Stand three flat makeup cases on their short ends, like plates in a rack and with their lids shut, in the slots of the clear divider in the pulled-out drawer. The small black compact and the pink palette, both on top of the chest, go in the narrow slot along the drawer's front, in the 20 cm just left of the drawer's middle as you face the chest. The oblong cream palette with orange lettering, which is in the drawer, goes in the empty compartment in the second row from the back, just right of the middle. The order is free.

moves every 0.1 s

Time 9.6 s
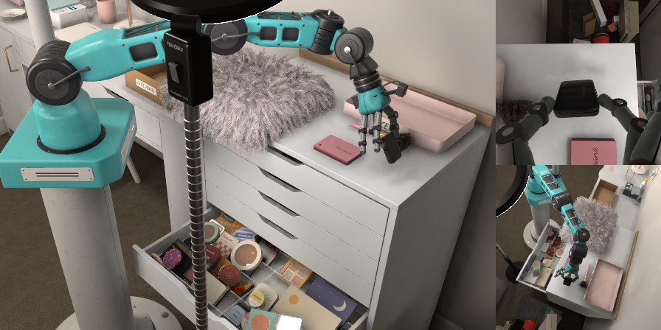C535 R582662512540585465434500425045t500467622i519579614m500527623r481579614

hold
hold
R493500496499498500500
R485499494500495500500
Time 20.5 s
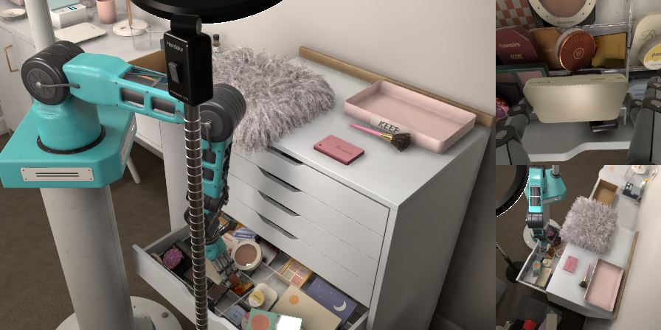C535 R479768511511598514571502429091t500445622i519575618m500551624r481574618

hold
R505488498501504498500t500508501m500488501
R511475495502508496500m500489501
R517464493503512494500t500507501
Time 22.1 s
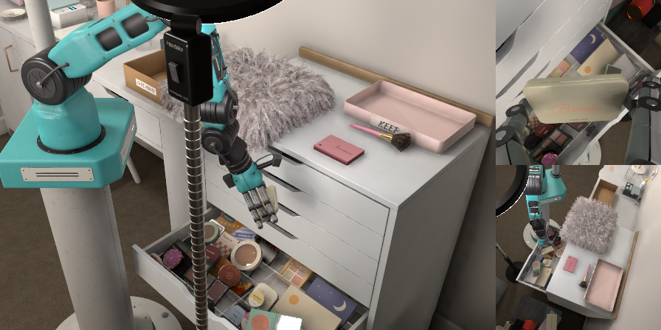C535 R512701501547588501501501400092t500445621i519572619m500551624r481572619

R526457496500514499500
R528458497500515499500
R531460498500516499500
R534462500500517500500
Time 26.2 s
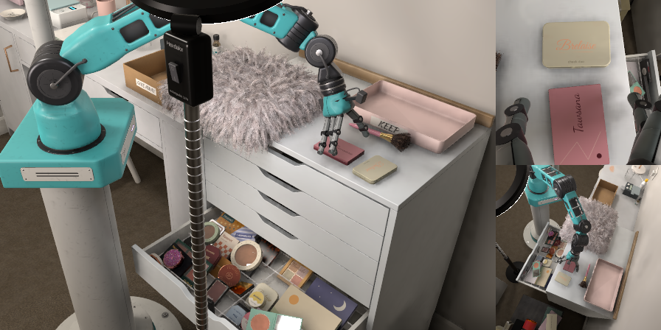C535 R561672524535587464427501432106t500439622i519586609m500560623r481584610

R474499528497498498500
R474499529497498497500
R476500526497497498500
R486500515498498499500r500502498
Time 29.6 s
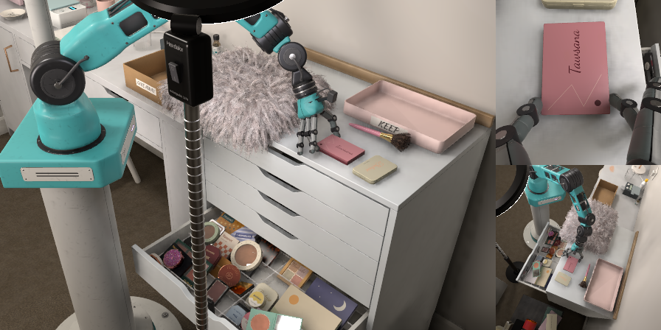C535 R550680536540583461430500428068t500455622i519576617m500538623r481578614

R501491499
R502486498
R502483498
R503481497
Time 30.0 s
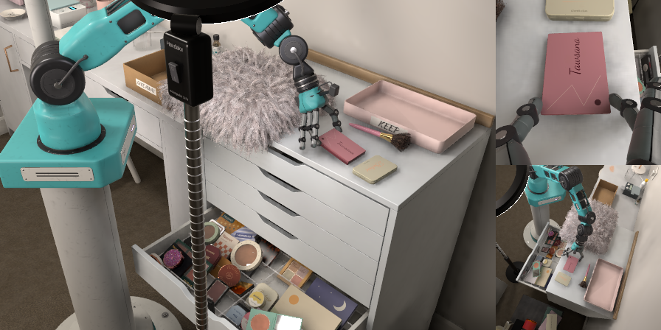C535 R550675535540583461430500428068t500455622i519576617m500538623r481576616

R504480496
R506479494
R508476493501500501500
R508475492
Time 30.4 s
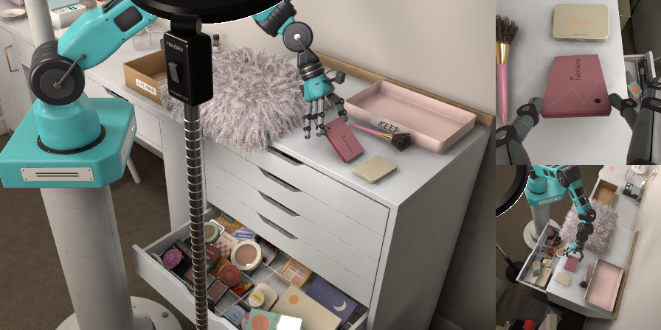C535 R553665533539584462430500428068t500455622i519576617m500538623r481576616

R508474492501500501500
R507473493501500501500
R506474494501500501500
R504484496
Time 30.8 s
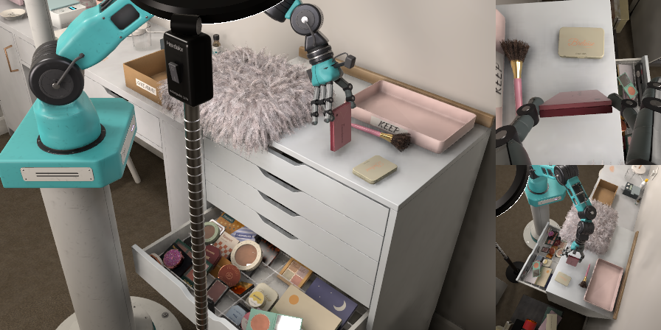C535 R556654530538585463430500428068t500455622i519576617m500538623r481576616

hold
hold
hold
R489500492500497500500
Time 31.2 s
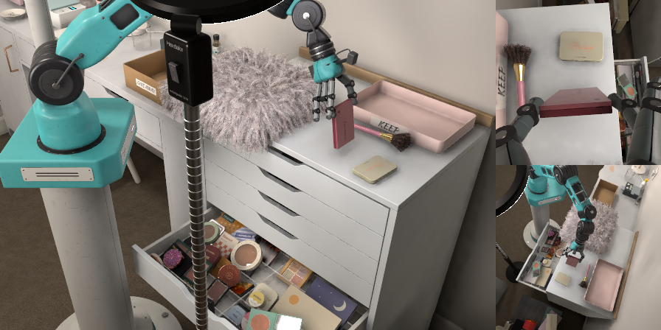C535 R556652529538585463430500428068t500455622i519576617m500538623r481576616

R478501482500493500500t500505501m500493500
R469501474500490500500r500499501
R463502469500488500500
R460504468500487500500t500505500r500498501
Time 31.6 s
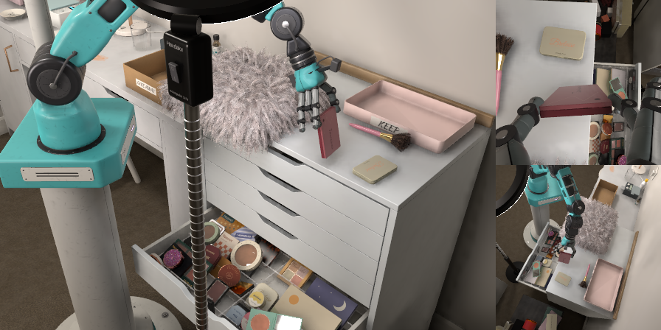C535 R544653519543585468441500419068t500455622i519576617m500538623r481576616

R461507470500487500500
R463514473501487500500
R466521477501486501500
R468529481500486501500
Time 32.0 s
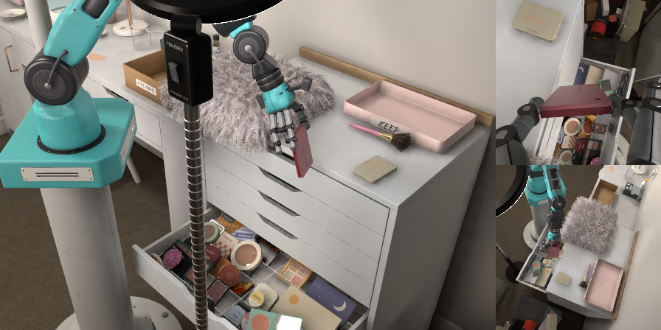C535 R527659507549585478459500409068t500455622i519576617m500538623r481574617

R470534484500486501500
R471538487501485502500
R471541489501485502500
R471542492501485502500
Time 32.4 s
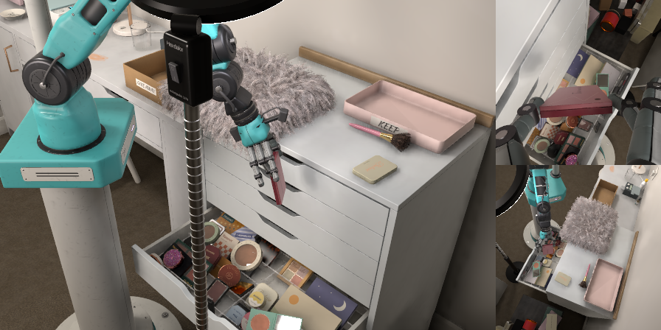C535 R514676501550586490481500402068t500455622i519576617m500538623r481574617

R471542495501485503500
R471541498500484503500
R471542500500484503500
R471542500500484503500
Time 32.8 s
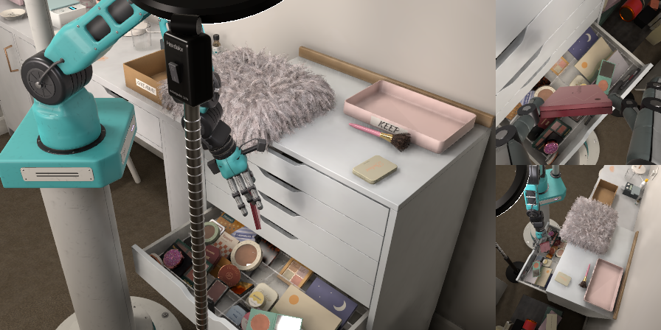C535 R501695500548588502504500400068t500455622i519576617m500538623r481574617

R471541501500483503500
R470541503499483504500
R471541504498484505500
R470541504498484506500
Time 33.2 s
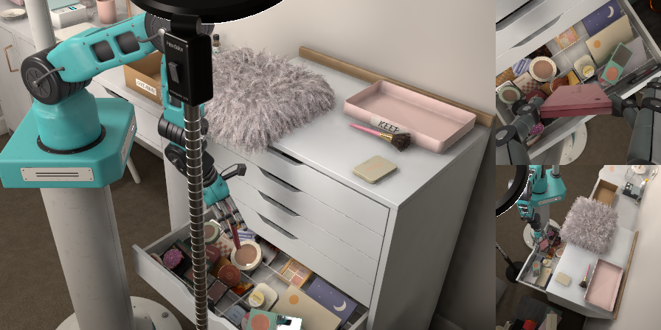C535 R488714501540591511529499404068t500455622i519576617m500538623r481574617

R469540505497485506500
R469540506496485507500
R469540506496485507500
R469539506496485507500
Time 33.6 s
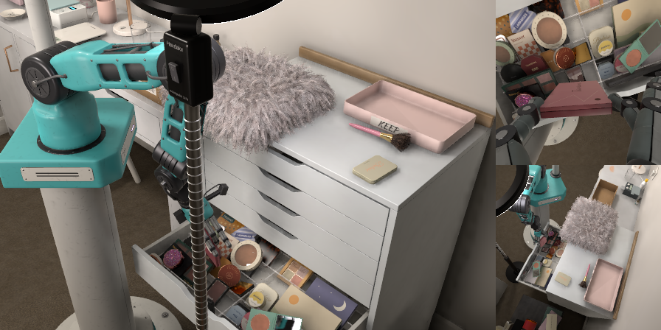C535 R474732504528595514551498414068t500455622i519576617m500538623r481574617

R469539507496485508500
R469539507496485508500
R471536506496486507500
R482522504497491504500
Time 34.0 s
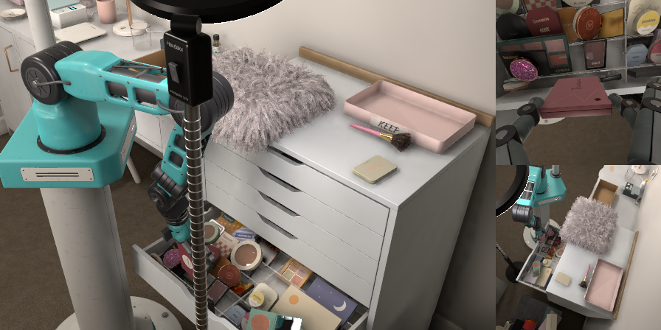C535 R460749507514598513569500428068t500455622i519576617m500538623r481574617

R495507501
hold
hold
R500507499
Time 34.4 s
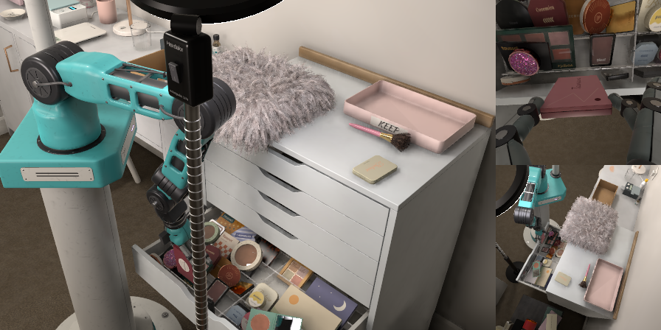C535 R459751507512598512571500430068t500455622i519576617m500538623r481574617

R499515499
R499521498
R499525497
R499526498
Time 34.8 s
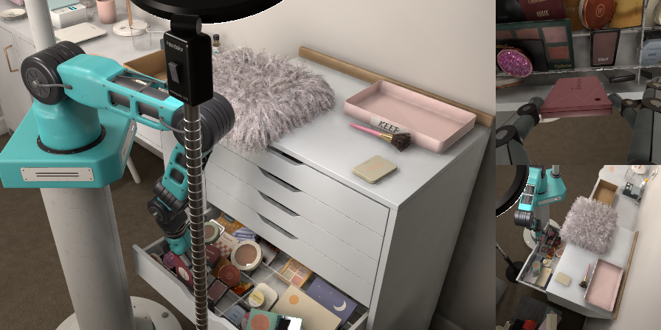C535 R459760506512598512571500430068t500455622i519576617m500538623r481574617

R499524499
R499522500
R500520500
R501516500
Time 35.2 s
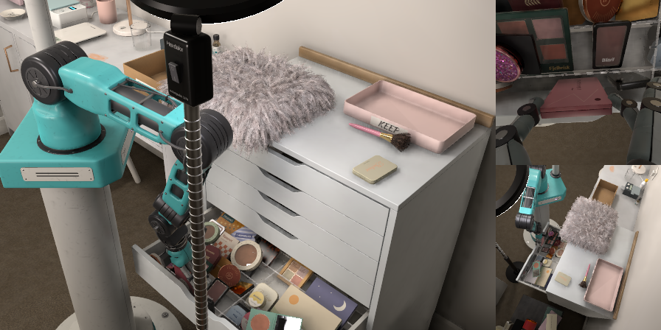C535 R458770506512598512571500430068t500455622i519576617m500538623r481574617

R501510500
R502505502
R503502504
R502501503
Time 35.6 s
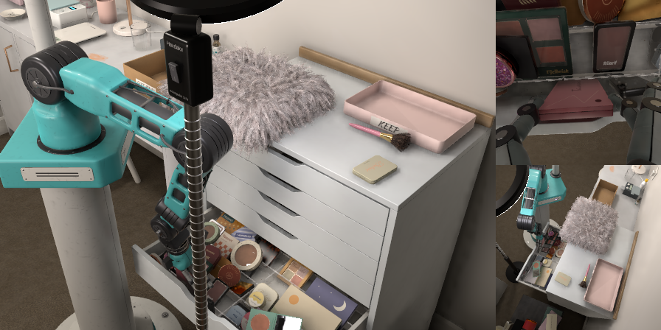C535 R459773507512598512571500430068t500455622i519576617m500538623r481574617

R501501501
hold
hold
Rt500504500i500503498m500495499
Rt500501500i500501499m500498500
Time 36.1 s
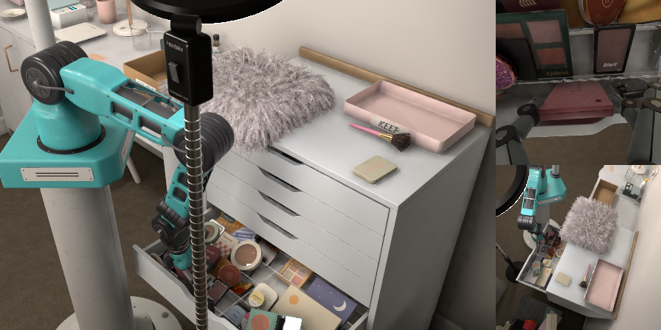C535 R460773507512598512571500430068t500455622i519576617m500538623r481574617

Rt500499500i500501500m500501500
hold
Rt500499500i500499501m500501500
Rt500499500i500499501m500501500
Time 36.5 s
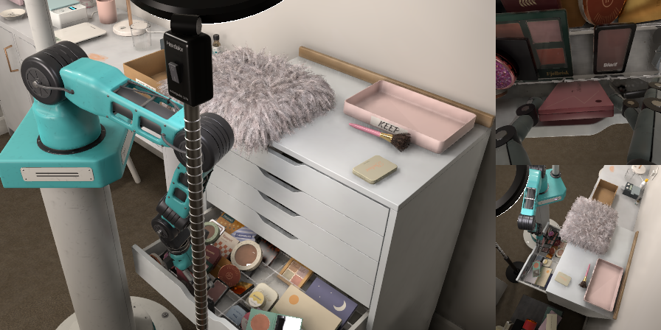C535 R460773507512598512571500430071t500454621i519576617m500540623r481574617

Rt500496500m500503500
Rt500494500i500504497m500508500r500504498
Rt500496500i500505496m500507500r500508495
Rt500499500i500507494r500509494
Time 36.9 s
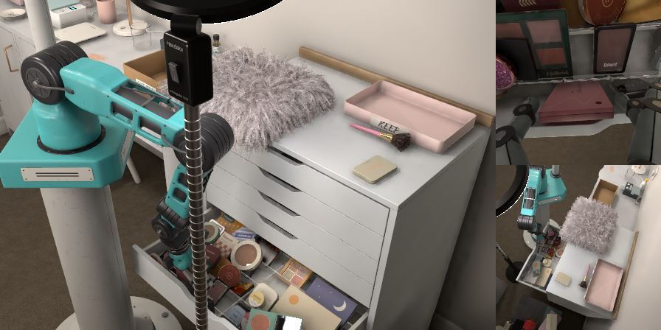C535 R460773507512598512571500430082t500450622i519577616m500546623r481580614

Rt500501500i500506496r500507494
hold
R500499500r500503497
R500493501i500505496r500502498
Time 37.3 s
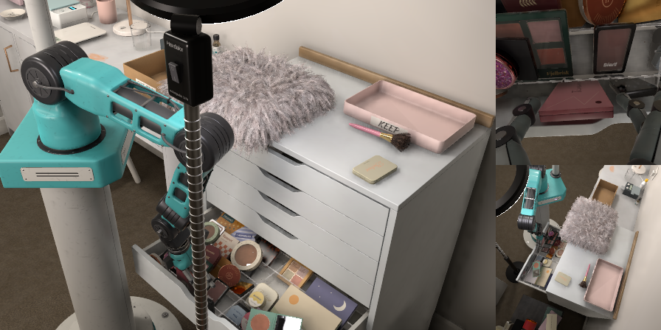C535 R460773507512598512571500430081t500451622i519582612m500547623r481582612

R501486501i500505496r500502498
R504480500501500499500
R508474500502501498500r500502498
R514469499503503496500r500502498
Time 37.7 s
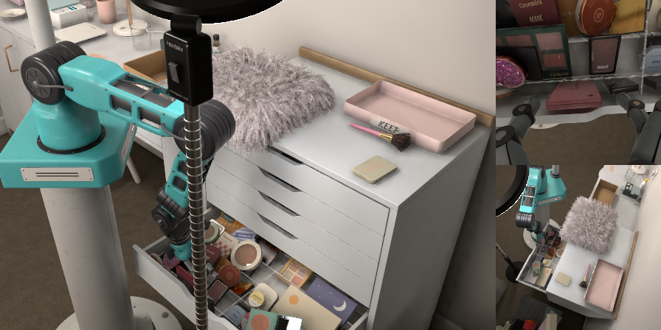C535 R462762507515598514570500429081t500451622i519586609m500547623r481581613

R520466497505504495500
R525464496507504493500
R529463495508505491500r500504497
R531462495508506491500
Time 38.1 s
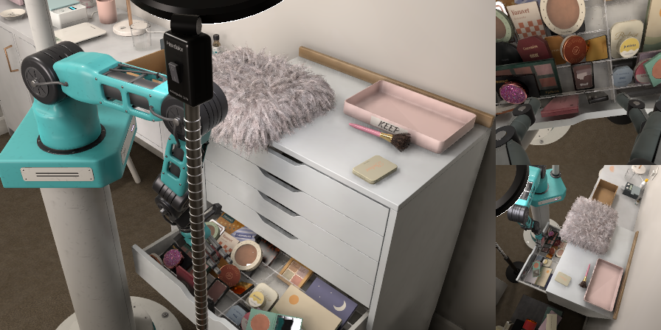C535 R474746505527594522565499424082t500451622i519586609m500547623r481581613

R532461495508506491500
R532462495508506491500r500503497
R532462495508505491500r500503497
R532462494507504492500r500503497
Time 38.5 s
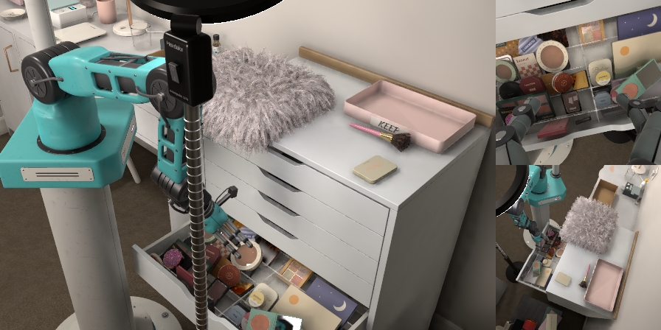C535 R489729503541586530558500419082t500451622i519586609m500547623r481583612

R532461494506504494500
R532462494504503496500r500503497
R533462493502501498500r500503497
R534462493501500499500
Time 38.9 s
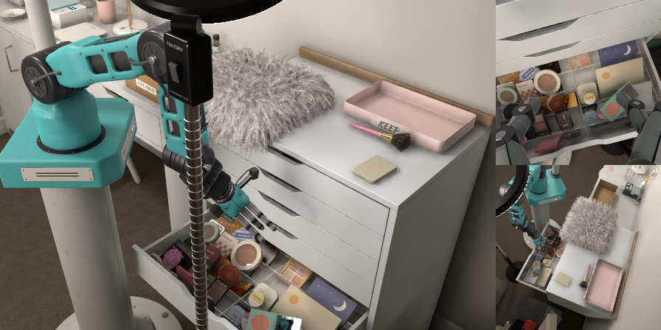C535 R503711500547582533555502417082t500451622i519586609m500547623r481582612

R533462493
R534463494501499500500
R536464496
R537466498500498500500
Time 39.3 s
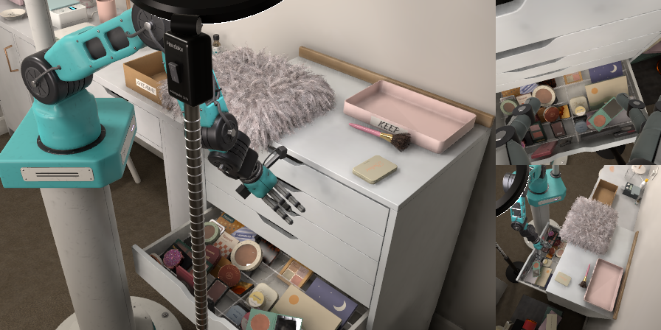C535 R519695498546582534557502418082t500451622i519586609m500547623r481582612

R539468499499498499500
R541469499499498499500
R541470500500497499500
R543473501499497499500
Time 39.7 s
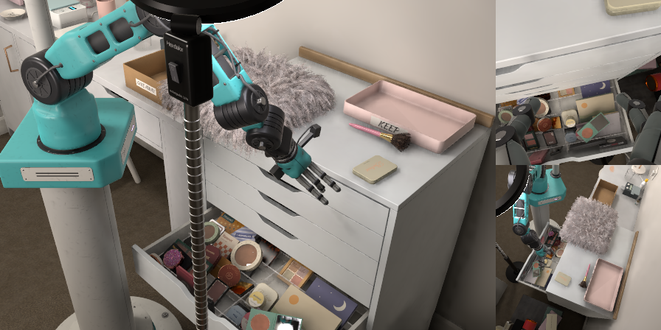C535 R537681498546582535560501420082t500451622i519586609m500547623r481582612

R544478501499498499500
R547482502499497500500
R548486501499497500500
R548489502499497500500
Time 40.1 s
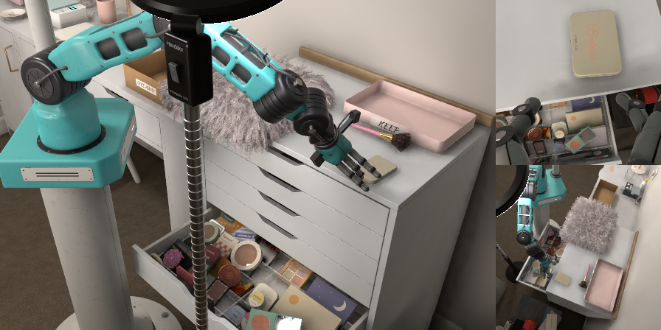C535 R558673499544582536563500423082t500451622i519586609m500547623r481582612

R546490502
R530493502500499500500
R511497500
hold
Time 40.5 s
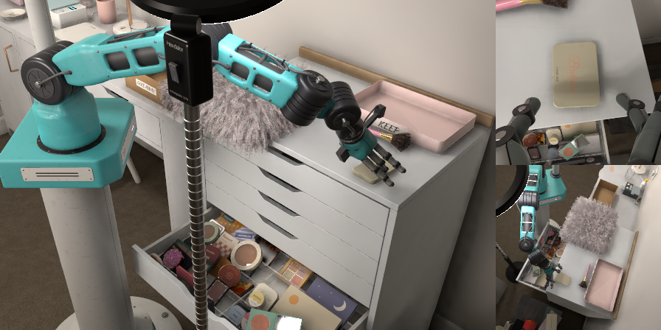C535 R568671499543583536565500424082t500451622i519586609m500547623r481582612

hold
R501506501t500501500m500499500
R502512502
R502517504
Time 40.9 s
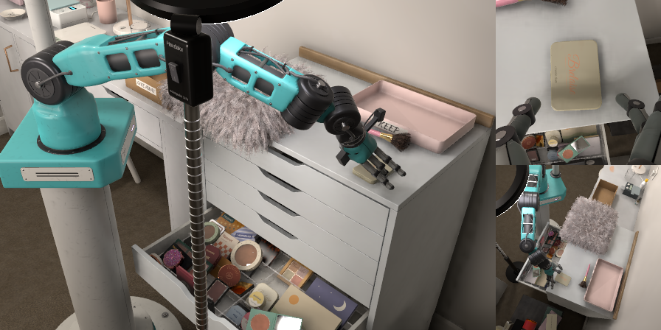C535 R569674500543583536565500424081t500451622i519586609m500547623r481582612

R501518504
R501514503
R501510501
R500506500
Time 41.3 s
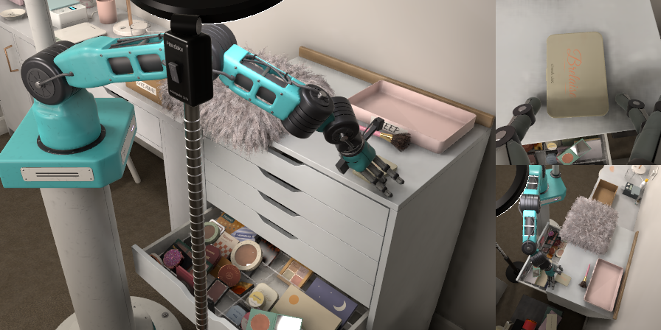C535 R569680501543583536565500424080t500451621i519586609m500546623r481582612

R500502500
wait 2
Rt500503500m500496500
Rt500507500m500493500
Rt500510500m500489500
Rt500510500m500494500
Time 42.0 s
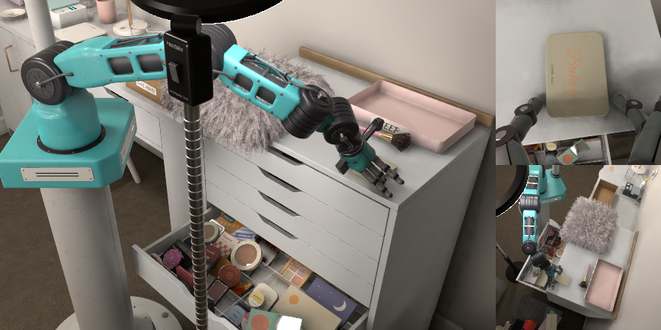C535 R569680501543583536565500424072t500455621i519586609m500542623r481582612

Rm500494500
R500501500t500499500m500496500
Rt500499500i500498502m500493500r500502499
Rt500500501i500497503m500493500r500501500
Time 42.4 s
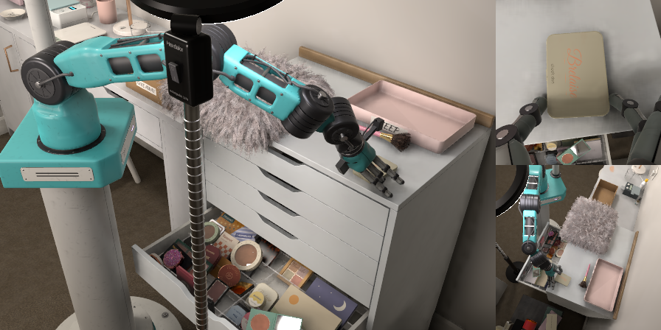C535 R569680501543583536565500424065t500458622i519586609m500538623r481582612

Rt500502500i500496503m500493500r500499500
Rt500503500i500497503m500493500r500498501
R500498501i500498502
R500493501t500503500i500496503
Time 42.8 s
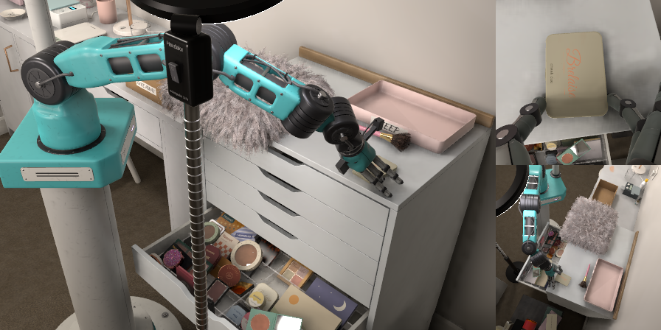C535 R569680501543583536565500424063t500458622i519582612m500536623r481580614

R502487501t500504500i500498502r500501499
R503483502
R504480504
R506477505499500501500
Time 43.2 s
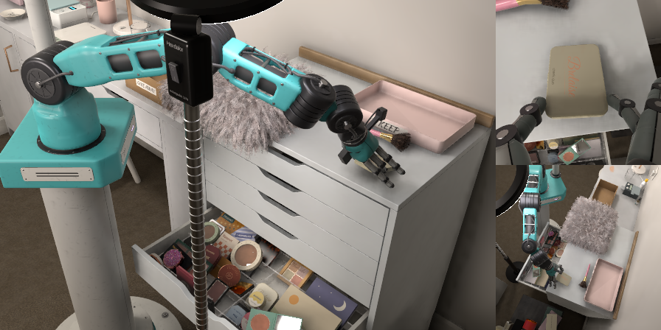C535 R570673502543583536565500424063t500458622i519579615m500536623r481577616

R508475506
R509473507499500501500
R509471507
R508470507499500501500
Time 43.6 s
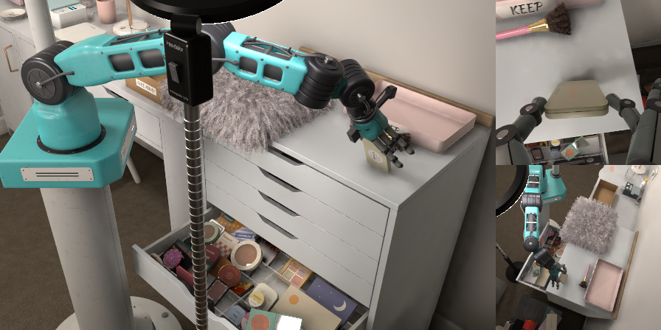C535 R574661505542584535565500424063t500458622i519579615m500536623r481577616

R505477505
R501490502
hold
R500500500
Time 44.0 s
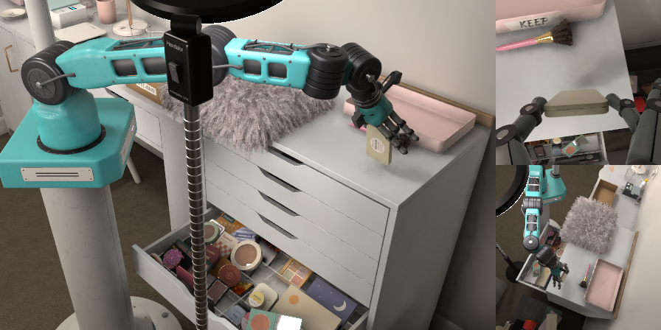C535 R575655506541585534565500424063t500458622i519579615m500536623r481577616

hold
hold
hold
R496499500500501501500
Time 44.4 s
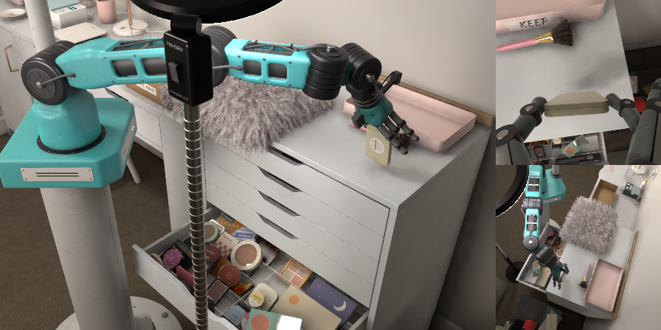C535 R575655506541584534565500424063t500458622i519579615m500536623r481577616

R489499498499503502500
R485499498499504501500
R484499498499505501500
R476499497498508503500
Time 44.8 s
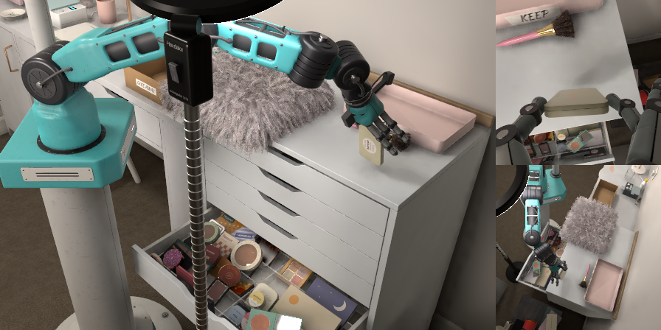C535 R569655506541586531560500420063t500458622i519579615m500536623r481577616

R463498496497511504500
R454498495497513504500
R451501495497513504500
R453506495497512505500
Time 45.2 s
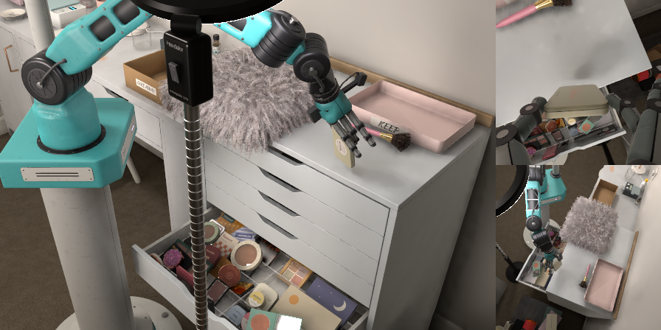C535 R551655503542589520544500410063t500458622i519579615m500536623r481577616

R457512496498511504500
R463521497498508503500
R469530497499505502500
R474537498
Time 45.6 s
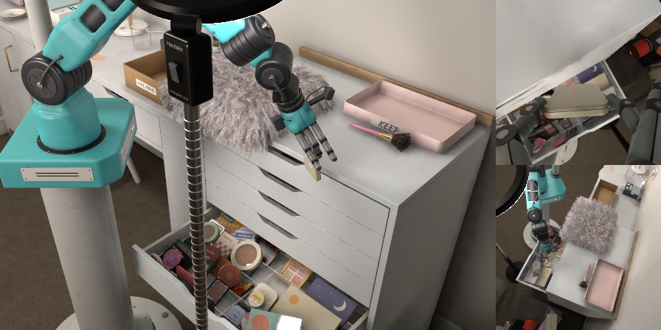C535 R534664501540591513532499405063t500458622i519579615m500536623r481577616

R479543499
R484547501500499500500
R487549501501497499500
R489549502501495498500
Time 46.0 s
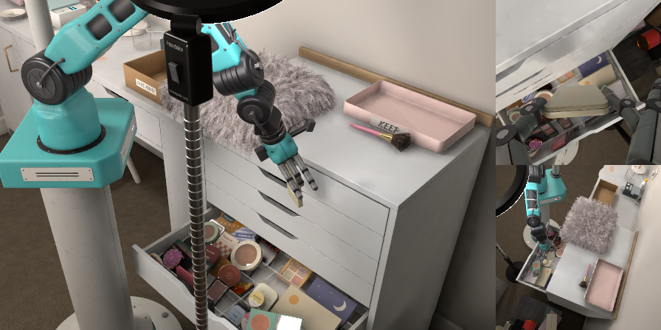C535 R526684502540591514534499406063t500458622i519579615m500536623r481577616

R491550503501493498500
R493550504502492498500
R495550503502493497500
R496551504501492497500
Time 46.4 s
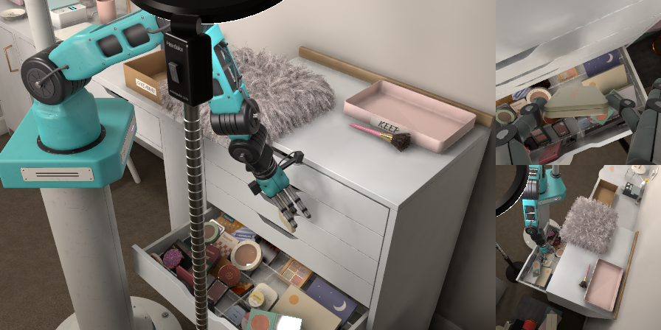C535 R523707503541589520544500410063t500458622i519579615m500536623r481577616

R497551505501491498500
R497550505502491498500
R498550506502491498500
R498550507501490499500
